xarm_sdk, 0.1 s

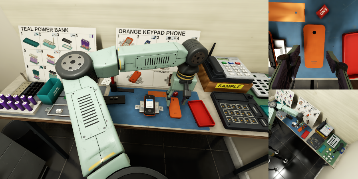R 635 -161 855, 0 0 -100, -2 -100 0, 56. Base. Head 4 45. Camera 237 5 1319, 70 5 -71, 6 -100 0
arm.set_servo_cartesian([635.1, -160.9, 855.1, 179.9, 0.0, -1.0])
arm.set_gripper_position(399)
base.move(0.0, 0.0, 0.0)
head.move(3.7, 45.2)

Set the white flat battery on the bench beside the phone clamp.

arm.set_servo_cartesian([632.8, -135.9, 878.3, 181.5, 3.9, -0.9])
arm.set_gripper_position(306)
base.move(-0.1, -0.2, 0.0)
head.move(3.6, 45.2)
